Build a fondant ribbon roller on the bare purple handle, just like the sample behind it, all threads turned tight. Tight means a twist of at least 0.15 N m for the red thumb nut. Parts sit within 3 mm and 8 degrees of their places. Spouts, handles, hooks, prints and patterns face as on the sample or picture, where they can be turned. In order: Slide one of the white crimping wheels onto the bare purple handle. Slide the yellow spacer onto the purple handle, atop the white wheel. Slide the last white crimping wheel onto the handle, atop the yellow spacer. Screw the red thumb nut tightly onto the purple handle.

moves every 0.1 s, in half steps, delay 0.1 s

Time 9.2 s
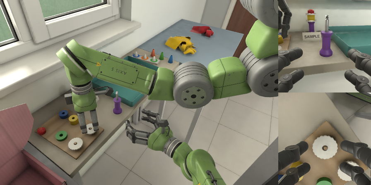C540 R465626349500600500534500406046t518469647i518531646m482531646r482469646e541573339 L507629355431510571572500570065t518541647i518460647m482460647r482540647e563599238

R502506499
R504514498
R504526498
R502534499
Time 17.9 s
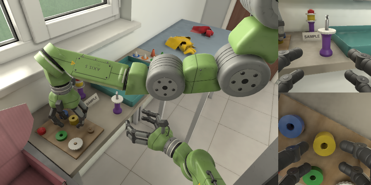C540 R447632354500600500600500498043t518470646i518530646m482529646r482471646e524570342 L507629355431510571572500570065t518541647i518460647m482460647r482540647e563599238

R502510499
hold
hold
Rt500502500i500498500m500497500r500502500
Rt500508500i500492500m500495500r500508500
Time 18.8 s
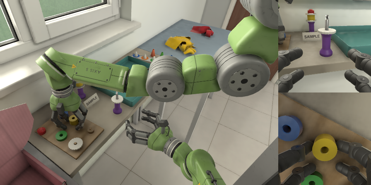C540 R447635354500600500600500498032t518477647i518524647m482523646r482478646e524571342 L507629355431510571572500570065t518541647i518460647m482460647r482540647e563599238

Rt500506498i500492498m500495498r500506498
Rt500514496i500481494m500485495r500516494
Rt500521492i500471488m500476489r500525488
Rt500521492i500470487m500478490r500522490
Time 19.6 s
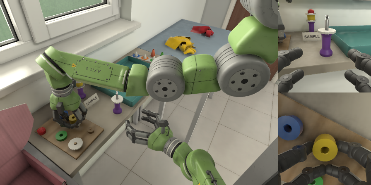C540 R448632354500600500600500498027t518480646i518522646m482507642r482496641e524570342 L507629355431510571572500570065t518541647i518460647m482460647r482540647e563599238

R502434499t500510497i500485496m500502501r500498501
R504414498t500508498i500488497m500505502r500495503
R509402500t500506498i500490498m500507502r500493503
R534410513t500505498i500492498m500507502r500493502
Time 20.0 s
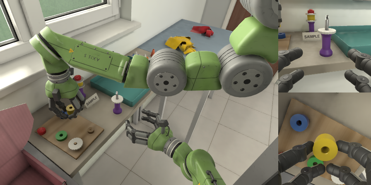C540 R448618354499600500600501498028t518479647i518523647m482510643r482492643e524566342 L507629355431510571572500570065t518541647i518460647m482460647r482540647e563599238

R561428526501500497500t500504499i500493499m500506502r500494502
R583458536i500494498m500505501r500495501
R595486544t500506498i500491497m500501500r500499500
R601502547t500507498i500490497m500498499r500502499e575524502 Le500498500
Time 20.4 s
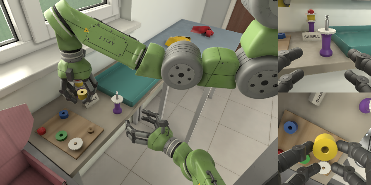C540 R461605360499600500600501498029t518479647i518523647m482517645r482485645e533561343 L507629355431510571572500570065t518541647i518460647m482460647r482540647e563599238

R599506546t500509497i500488496m500495498r500505498e569532498
R590508541t500511496i500484495m500492497r500508497e561528495 Le500500500
R578506534r500506498
R556504524t500510497i500485495m500497499r500503499
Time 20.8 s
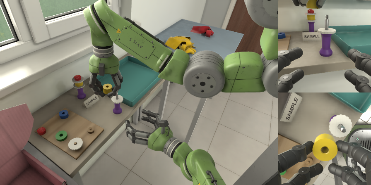C540 R481607370499600500600501498028t518479647i518523647m482512643r482491643e548566342 L507629355431510571572500570065t518541647i518460647m482460647r482540647e563599238

R534502513t500509497i500486496m500500501r500499500
R516502506t500507498i500488497m500503502r500497502
R505500502t500506498i500490497m500505502r500495502
Rt500505499i500492498m500505502r500495502
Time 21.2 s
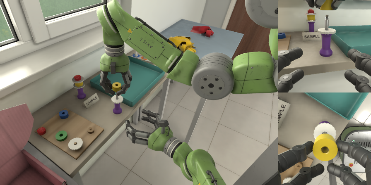C540 R487607372500600500600500498028t518479647i518523647m482512644r482491643e554567341 L507629355431510571572500570065t518541647i518460647m482460647r482540647e563599238

Ri500493498m500505501r500495501
Rt500505499
R502504499
R502510499t500507498i500490498m500498500r500502500
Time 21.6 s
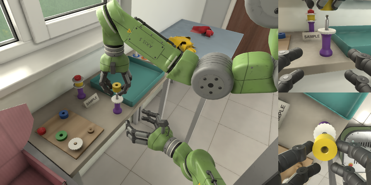C540 R487607372500600500600500498029t518479647i518523647m482517645r482486645e554566341 L507629355431510571572500570065t518541647i518460647m482460647r482540647e563599238

R502514499t500508497i500488497m500496499r500504499
R502516499t500509497m500495499r500505499
R502520499t500506498i500492498m500501500r500499500
R502524499t500505499i500493498m500503501r500497501
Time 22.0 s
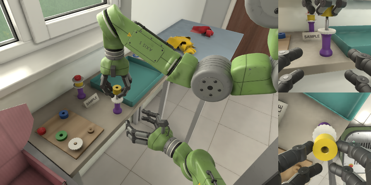C540 R487611373500600500600500498028t518479647i518523647m482513644r482489644e554568341 L507629355431510571572500570065t518541647i518460647m482460647r482540647e563599238

R501530497m500504501r500496501
R501532497t500504499i500494498m500503501r500497501
R502526499t500504499m500503501r500497501
R502516499i500495499
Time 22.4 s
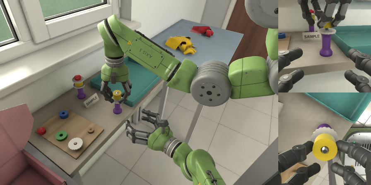C540 R487617373500600500600500498029t518479647i518523647m482517645r482485645e555572341 L507629355431510571572500570065t518541647i518460647m482460647r482540647e563599238

R502508499i500494498m500501500r500499500
Rt500505498i500493498m500499499r500501499
Ri500492498
hold
Rt500504499i500494499
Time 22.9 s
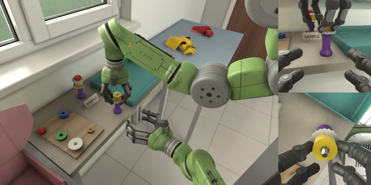C540 R487619373500600500600500498029t518479647i518523647m482517645r482485645e555574341 L507629355431510571572500570065t518541647i518460647m482460647r482540647e563599238

Rt500501500i500498500
R501498497500498500500t500499500i500501500m500501500r500499500
Rt500499500i500501500m500502500r500498500
R502500499500496500500t500498500i500502500m500503501r500497501
Rt500498500i500503500m500504501r500496501
R502496499500498500500t500495500i500506500m500507501r500492501
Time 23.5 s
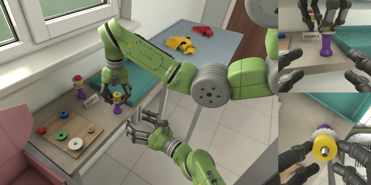C540 R487619373500600500600500500033t518476647i518525647m482519645r482483645e555573341 L507629355431510571572500570065t518541647i518460647m482460647r482540647e563599238

R501486497t500492500i500507500m500510501r500488501
R501472497i500504500m500509501r500489501
R499446498i500502499
R497430493500498500500m500503500r500496500
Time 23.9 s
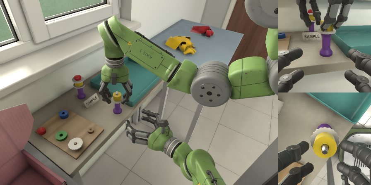C540 R487616373500600500600500501046t518469647i518531647m482528646r482473646e555572341 L507629355431510571572500570065t518541647i518460647m482460647r482540647e563599238

R476442465500496500500t500500499m500502500
R455470437500492500500
R441498419500488500500
R436518412500486500500
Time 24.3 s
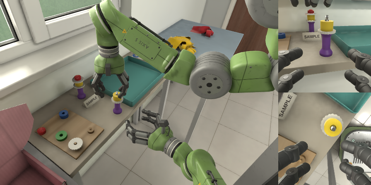C540 R482605366500600500600500504047t518468646i518531646m482531647r482469646e551566341 L507629355430510571572500570065t518541647i518460647m482460647r482540647e563599238

R435528411500486500500
R436530412499486503500
R436530412499486503500
R440534417499488503500e450508480
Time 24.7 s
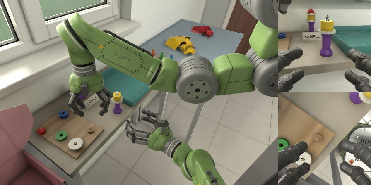C540 R468611347501600501599499514047t518468646i518531646m482531647r482469646e541569339 L507629355430510571572500570065t518541647i518460647m482460647r482540647e563599238

R453550433499490503500e464516483 Le500498500
R469560454499492503500e477528488 Le500496500
R485552476
R495534493
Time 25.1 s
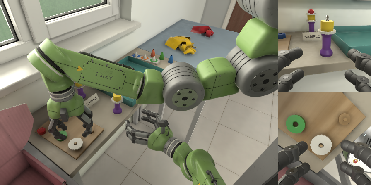C540 R457621333501600501598499522047t518468646i518531646m482531647r482469646e532572335 L507629355430510571572500570065t518541647i518460647m482460647r482540647e563598238

R502518499
hold
hold
R500498500
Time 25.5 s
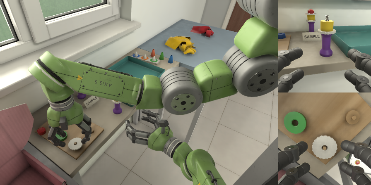C540 R456626332500600501597500523047t518468646i518531646m482531647r482469646e533575335 L507629355431510571572500570065t518541647i518460647m482460647r482540647e563598238

R500500500
R502506499
R502514499
R503526501
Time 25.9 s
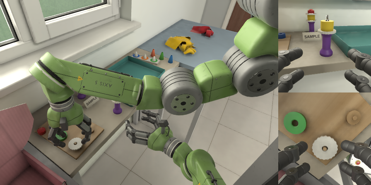C540 R456627332500600500597500523047t518468646i518531646m482531647r482469646e533575335 L507629355431510571572500570065t518541647i518460647m482460647r482540647e563598238

R503532501
R502530499
R502520499498500501500
R502510499
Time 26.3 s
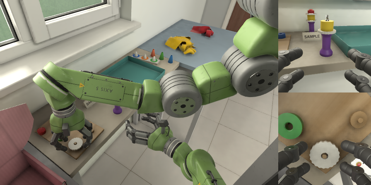C540 R456633333500600500597500523047t518468646i518531646m482531647r482469646e533577335 L507629355431510571572500570065t518541647i518460647m482460647r482540647e563598238

hold
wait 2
Rt500504500i500495500m500495500r500505500
hold
Rt500504500m500495500
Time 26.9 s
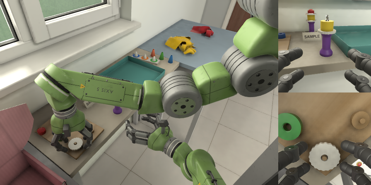C540 R456634333500600500597500523046t518469646i518531646m482530647r482470646e533578335 L507629355431510571572500570065t518541647i518460647m482460647r482540647e563598238

Rt500504500i500496500m500495500r500504500
Rt500504500i500496500m500495500r500504500
Rt500504500i500496500m500495500r500504500
Rt500504500i500496500m500495500r500499500
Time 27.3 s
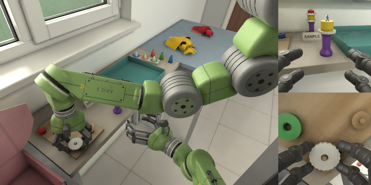C540 R456634333500600500597500523034t518475646i518525646m482524647r482475646e533578335 L507629355431510571572500570065t518541647i518460647m482460647r482540647e563598238

Rt500500501i500499500m500499500r500501500
Rt500505499i500492498m500491497r500509498
Rt500510496i500485495m500485494r500518494
R502494499i500486495m500486495r500516495
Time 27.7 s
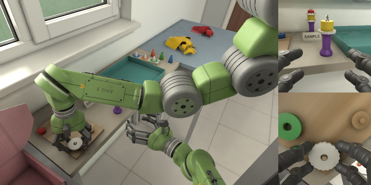C540 R456634333500600500597500523032t518476647i518524647m482522647r482475647e533578335 L507629355431510571572500570065t518541647i518460647m482460647r482540647e563598238

R502484499t500509497i500487496
R502466499r500513496
R502448499
R502428499
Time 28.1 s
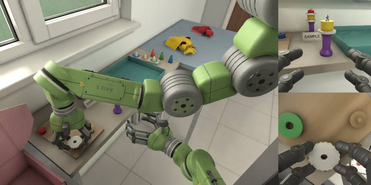C540 R456629333500600500597500523029t519478646i518522646m482521646r482478646e533576335 L507629355431510571572500570065t518541647i518460647m482460647r482540647e563598238

R503410501t499509497i500486496m500487496
R514408518t499510497i500484495m500485495r500515495
R532424543t499512496i500482494m500483494r500517494
R546452565m500482494r500518494
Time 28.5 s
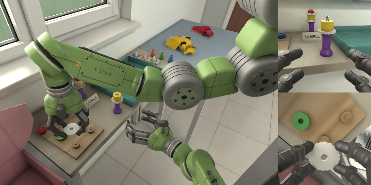C540 R458611335499600500597501523029t519478646i518522646m482520646r482478646e534568336 L507629355431510571572500570065t518541647i518460647m482460647r482540647e563598238

R557480580
R562498587
R563504588
R562506587
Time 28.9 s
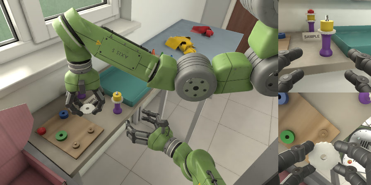C540 R470607352499600499597501523027t519478646i518521646m482520646r482478646e545567340 L507629355431510571572500570065t518541647i518460647m482460647r482540647e563598238

R562506587
R559504581e530504509
R551504572e523504507
R539502555e515500504
